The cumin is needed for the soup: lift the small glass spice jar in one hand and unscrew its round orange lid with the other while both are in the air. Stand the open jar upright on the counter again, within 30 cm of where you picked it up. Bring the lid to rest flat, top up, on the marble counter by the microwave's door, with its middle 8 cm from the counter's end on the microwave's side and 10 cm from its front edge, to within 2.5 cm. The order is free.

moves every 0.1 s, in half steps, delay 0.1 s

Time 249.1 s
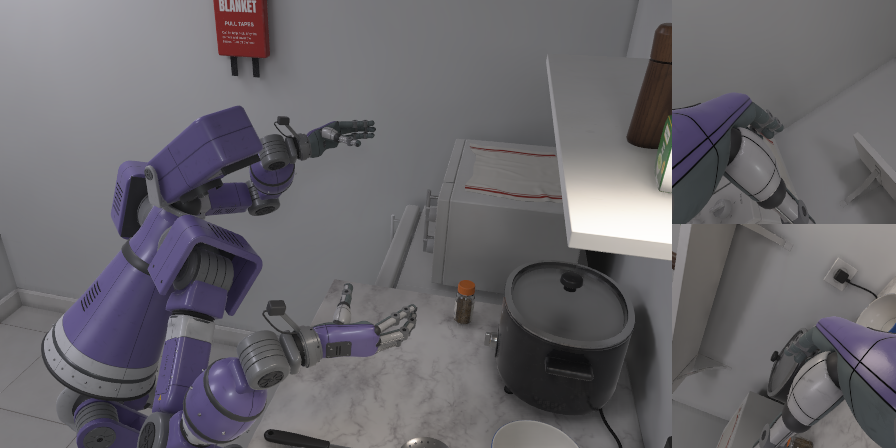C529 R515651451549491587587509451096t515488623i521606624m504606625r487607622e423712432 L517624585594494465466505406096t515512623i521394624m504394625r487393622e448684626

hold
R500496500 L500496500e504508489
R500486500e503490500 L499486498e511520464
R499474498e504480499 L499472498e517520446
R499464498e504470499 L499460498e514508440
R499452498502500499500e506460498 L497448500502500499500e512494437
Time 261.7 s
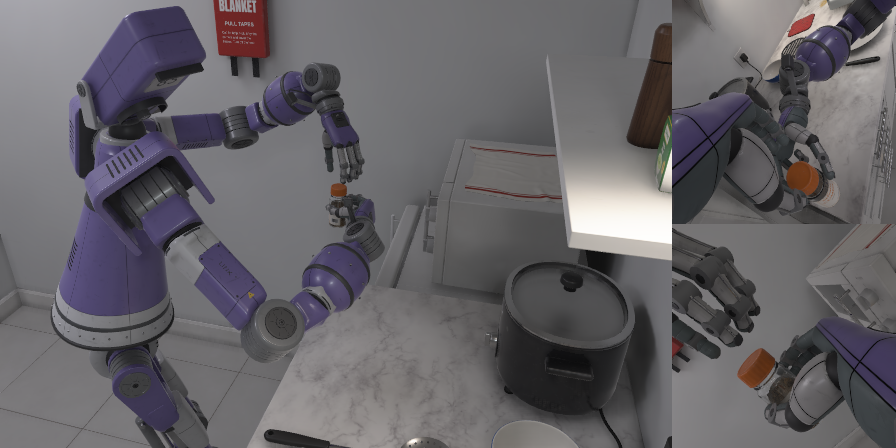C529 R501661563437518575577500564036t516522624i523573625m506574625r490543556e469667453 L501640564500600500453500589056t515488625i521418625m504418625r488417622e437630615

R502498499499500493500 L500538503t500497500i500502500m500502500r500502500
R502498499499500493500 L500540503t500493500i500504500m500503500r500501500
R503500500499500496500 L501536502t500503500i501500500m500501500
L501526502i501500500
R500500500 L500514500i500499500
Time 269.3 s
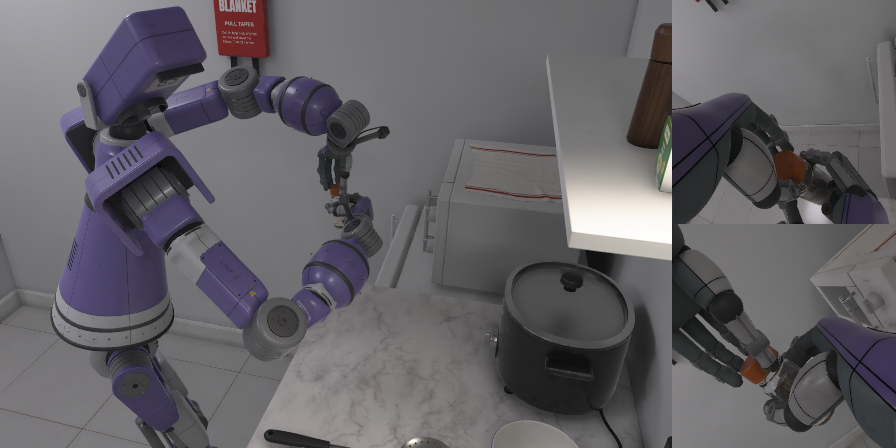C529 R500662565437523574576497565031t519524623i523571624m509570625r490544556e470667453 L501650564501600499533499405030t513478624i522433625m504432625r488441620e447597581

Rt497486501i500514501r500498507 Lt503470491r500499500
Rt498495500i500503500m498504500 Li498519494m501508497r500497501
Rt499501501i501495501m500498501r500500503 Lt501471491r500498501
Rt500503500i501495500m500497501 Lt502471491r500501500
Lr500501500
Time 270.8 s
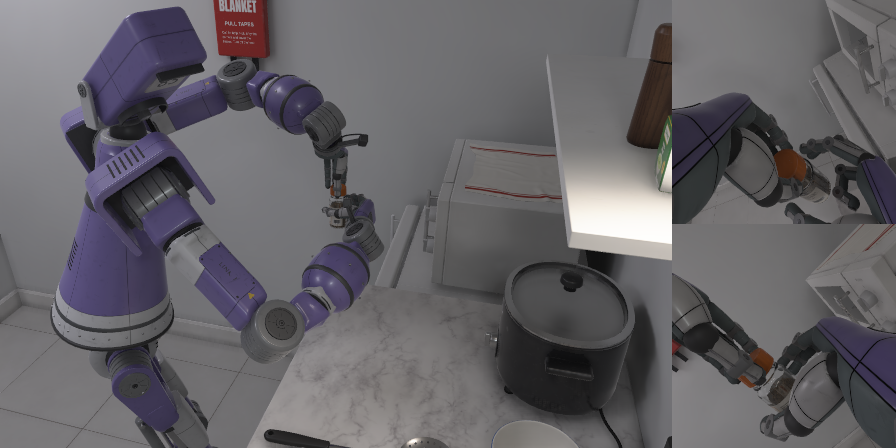C529 R501662563437519575577500564058t515510624i524584626m506583625r490541566e469668453 L501650564502600500477501403030t516477624i522431625m504432625r487440620e444595594

L499500498497610497500
L497498500499610498500
L498500501500608500500e448522587
L500500500499606498500
L500500500498606501500
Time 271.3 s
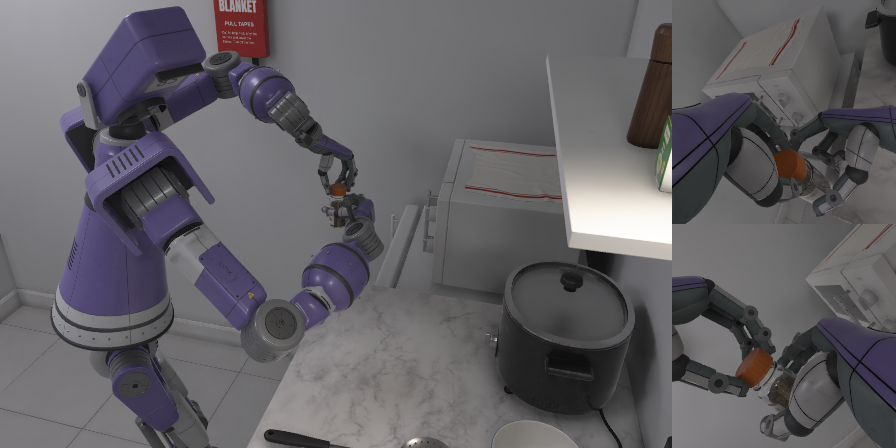C529 R501662563437519575577500564058t515510624i524584626m506583625r490541566e469668453 L501650564503600498406502467030t516477624i522431625m504432625r487441620e432596618

L500500500498600501500e470538545
L501498502498598501500
L503498500497596500500
L502500499498596501500e520566496
L502500499498598501500
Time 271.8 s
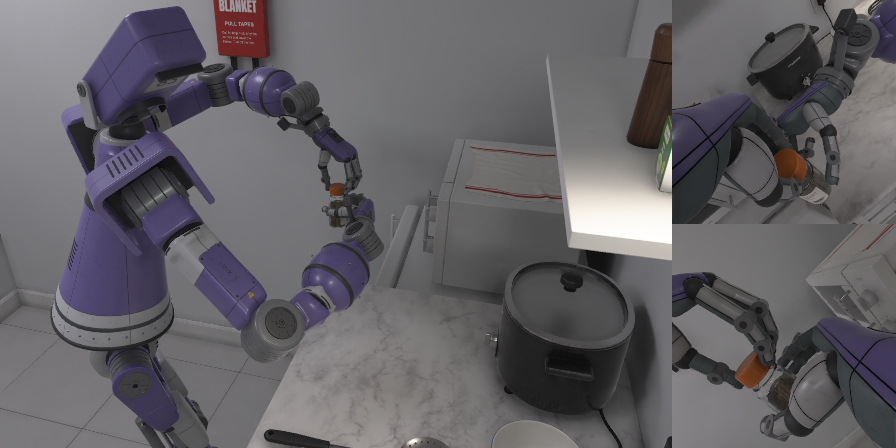C529 R501661563437519575577500564058t515510624i524584626m506583625r490541566e469667453 L501650564499600497416501555030t516477624i522431625m504432625r487441620e425606629

L500500500498594501500
L499498498499582498500
L499500498499558498500
L499500498500528500500t501472492m501508498
L500498500
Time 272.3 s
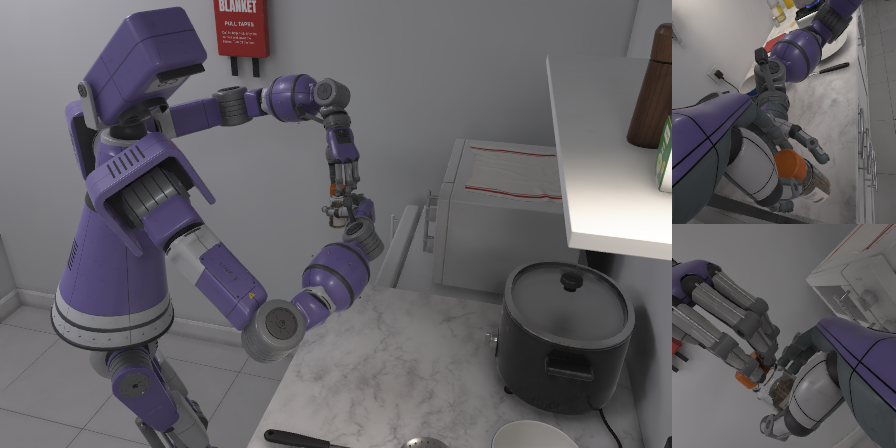C529 R501661563437519575577500564058t515510624i524584626m506583625r490541566e469668453 L501650564497600496475503597030t516477624i522431625m504432625r487441620e435617620

hold
hold
hold
hold
Lt504472491
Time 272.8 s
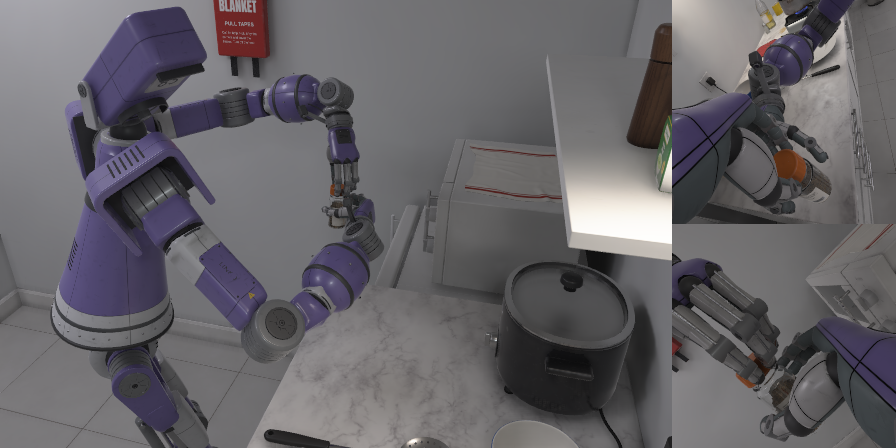C529 R501662563437519575577500564058t515510624i524584626m506583625r490541566e469668453 L501650564496600497478502598031t514477625i522431625m504431625r487441620e435617619

hold
hold
hold
hold
Rt500505500i500495500m500495500
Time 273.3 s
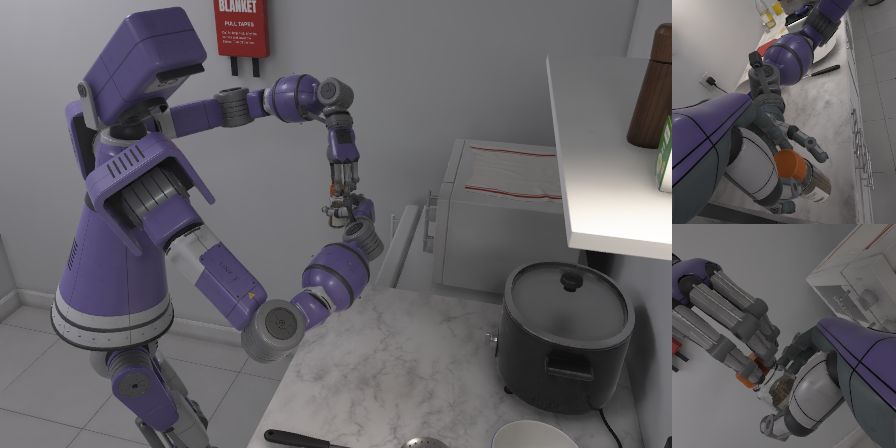C529 R501662563437519575577500564058t515510624i524584626m506583625r490541566e469668453 L501650564496600497478502598030t515477624i522431625m504432625r487441620e435617619

hold
Ri500495500m500495500
Rt500504500i500495500m500495500
Rt500504500i500495500m500495500
Rt500504500i500494500m500495500
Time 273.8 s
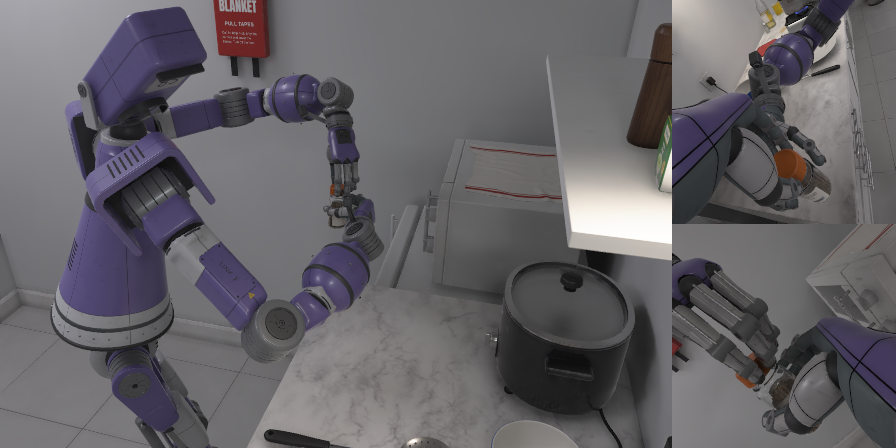C529 R501662563437519575577500564046t515516624i524577626m506576625r490541566e469668453 L501650564496600497478502598030t515477624i522431625m504432625r487441620e435617619

Rt500504500i500494500m500495500
Rt500504500i500494500m500495500
Rt499500500i500499500m500499500
Rt500512498i499494498m500495498r500500499
Rt501523495i498489497m500491497r500500497
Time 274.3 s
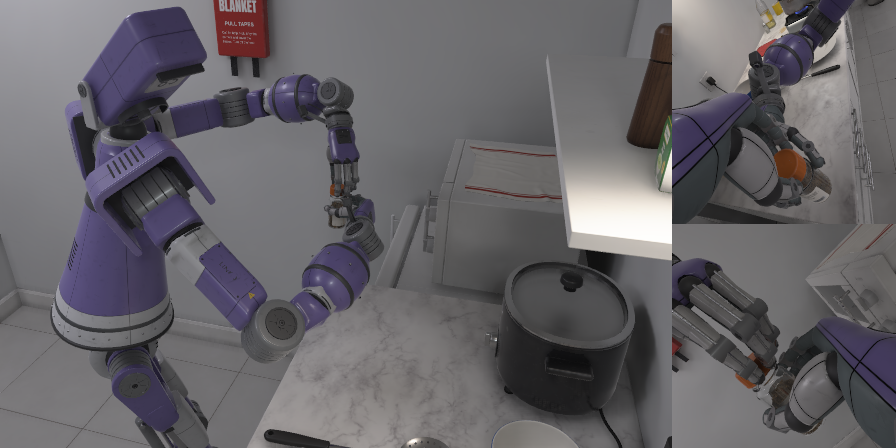C529 R501662563437519575577500564039t515518625i524572626m506572626r490541566e469668453 L501650564496600497478502598030t515477624i522431626m504432625r487441620e435617619

Rt502530492i498485496m499487495
Rt502528492r500500497
Rt503528492i499484496m499485495r500500497
L500500500500484500500
Rr500500497 L500498500502458499500
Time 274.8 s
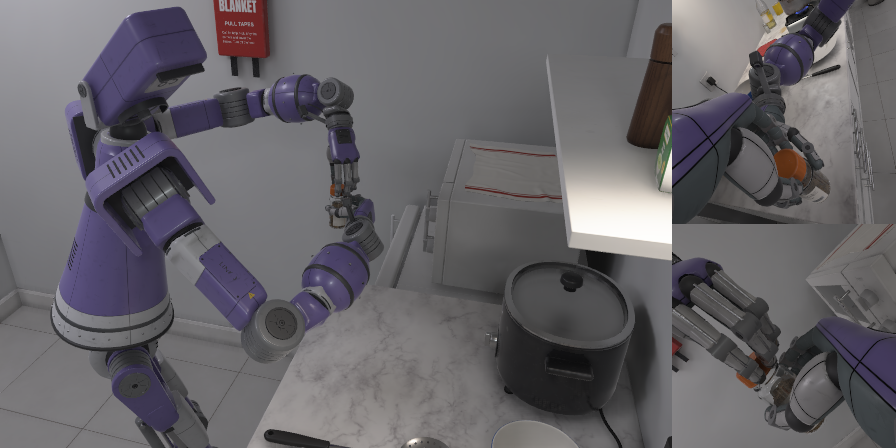C529 R501662563437519575577500564035t515521624i524570625m506571625r490541561e469668453 L501650564496600497474502597030t515477624i522431626m504432625r487441620e435617620

L500498503502432499500
Rr500501497 L498498501500412500500
L498498501500402500500e461452534
L500498500500402500500
Rr500501498 L500498500500402500500
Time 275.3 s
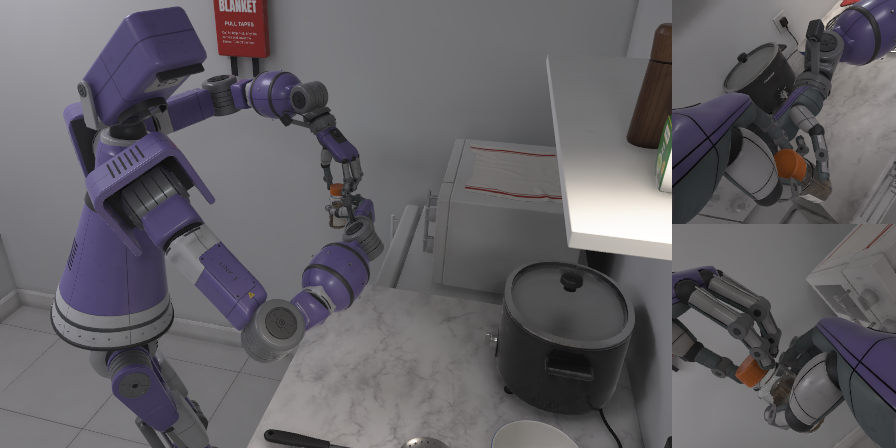C529 R501661564437519575577500564035t516521624i524571625m506571625r490542558e469668453 L501650564499600497421501561030t515477624i522431626m504431625r487441620e427612628

L500500500498396501500e508462482
L500500500499392498500
L502498499499390498500
L502498499500386500500e551464427
L503498500500386500500
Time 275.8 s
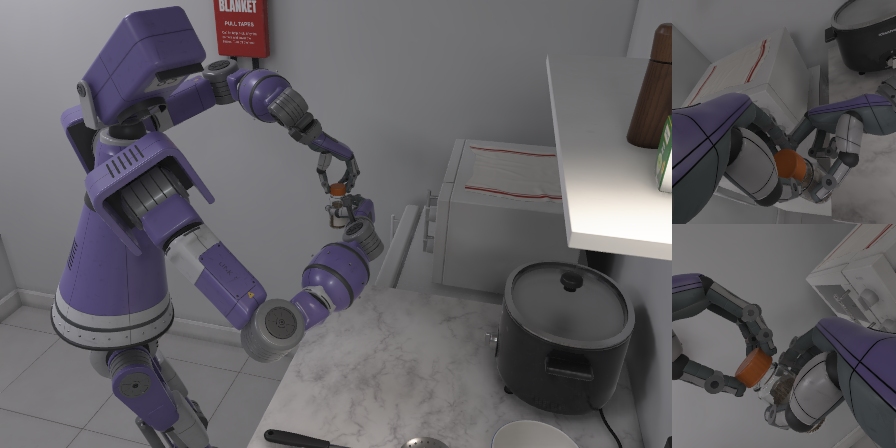C529 R501662563437519575577500564035t515521624i524570625m506571625r490543556e469668453 L501650564502600496404501472030t515477624i522431626m504432625r487441620e430601622

L501498502502386499500
L500498500503390500500e545480403
L500500500501390502500e539478398
L501498502500388500500
L500500500500392500500e531514410
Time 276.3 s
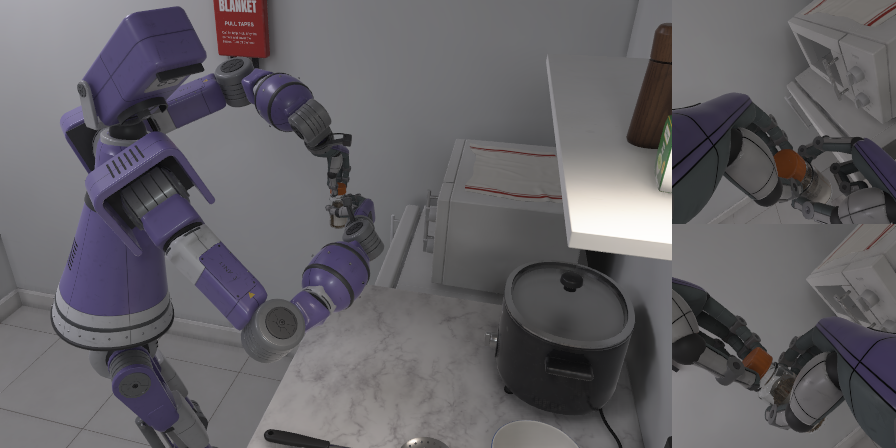C529 R501662563437519575577500564035t515521624i524571625m506571625r490543556e469668453 L501649564504600500471501404030t515477624i522431626m504432625r487441620e442596599

Rt502529491i498483496m500484495r500501500 L498500501501406502500e520504416
L500498500503430500500e508490430
L500494500502462499500
L500490500
L498492501e497490497
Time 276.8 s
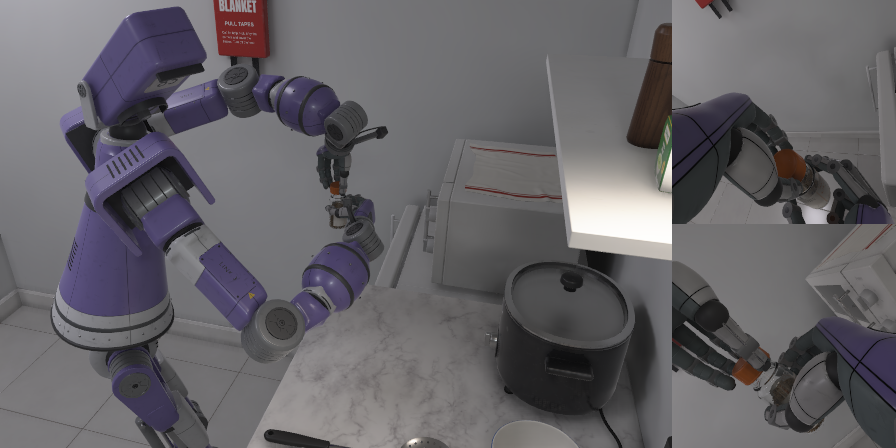C529 R501662563437519575577500564035t515521624i524570626m507571626r490543556e469668453 L501648564503600503532502405030t515477624i522431626m504432625r487441620e447596580

hold
Rt502530491i497482495
hold
hold
hold
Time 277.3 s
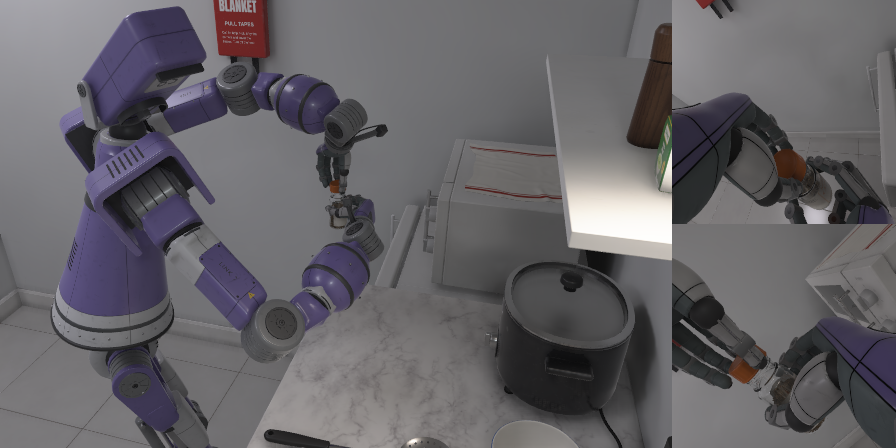C529 R501662563437519575577500564035t515521624i523570626m507571626r490543556e469668453 L501648564503600503532502405030t515477624i522431626m504432625r487441620e447595580

hold
L500500500
hold
L500496500
L500480500500506500500
R502502496 L502466499500514500500
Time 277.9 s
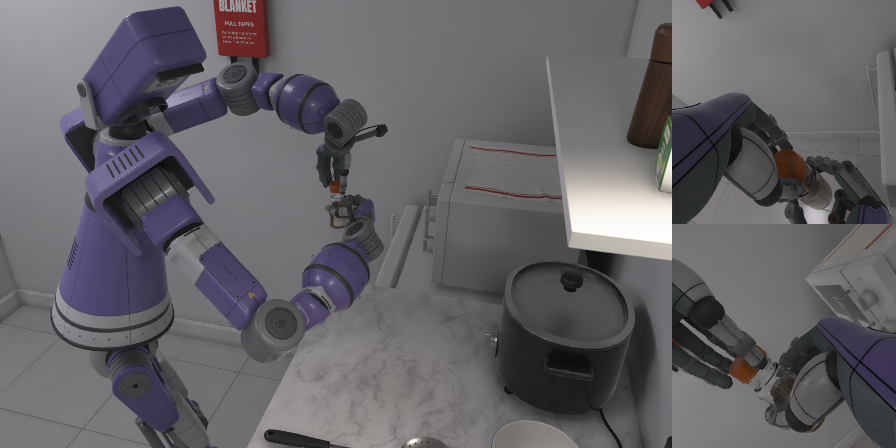C529 R501662563437519575577500564035t515521624i523570626m507571626r490543556e469668453 L501648564503600503532502405030t515477624i522431626m504432625r487441620e447595580

R504510483502506499500 L503472495500526500500
R507522468502512499500 L508488488500538500500e496492517
R511534451502516499500 L514496483500554500500e494492524
R517542440503520500500 L519500479500566500500e495500534
R519544436503522497500 L520504477500572500500e493504538
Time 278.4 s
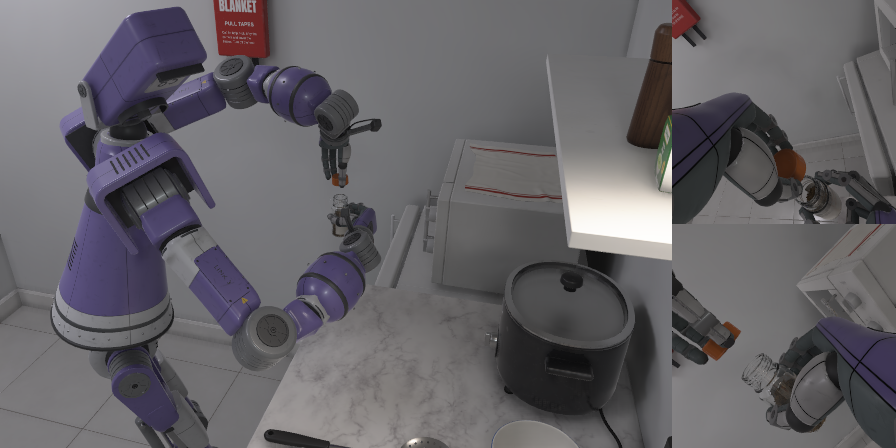C529 R503666558443519580581499559034t514521624i523570626m507571626r490543556e464669448 L503643562504600502505502400030t515477624i522431626m504432625r487441620e445591584

R516548436503522497500 L520520477500572500500e497516542
R516546436503522497500 L520534477500572500500e498530547
R517550435503524500500 L519558476498572501500e502548548
R517544437502522499500 L520580477499566498500e507574547
R516546439502522499500 L520602477499562498500e508596543
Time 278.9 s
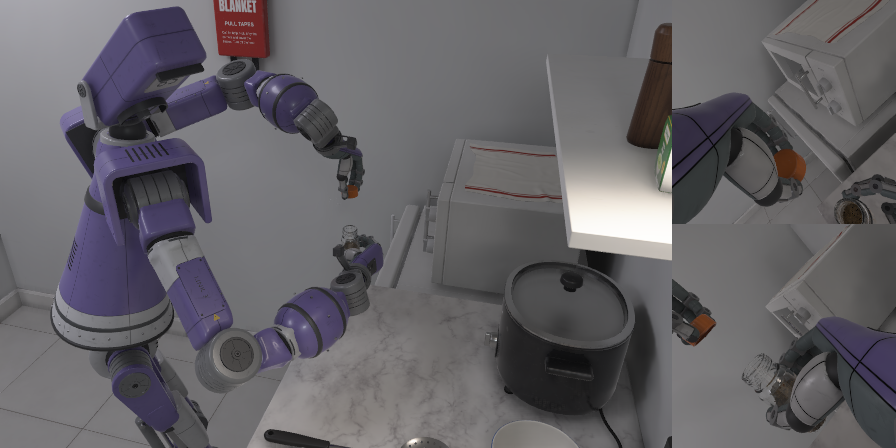C529 R509679539463517591592496539034t513521624i523570626m507571626r490543556e447673438 L509651555504600499438502421030t515477624i522431626m504432625r487441620e445601596

R517548437503522497500 L517618480500556500500e506596534
R517544440503520497500 L517616483500548500500e498574523
R517550440504520499500 L514620483499546498500e497566515
R514552443503518500500 L515620484499544498500e496566511
R513554451502514499500 L515622484498544501500e497568503
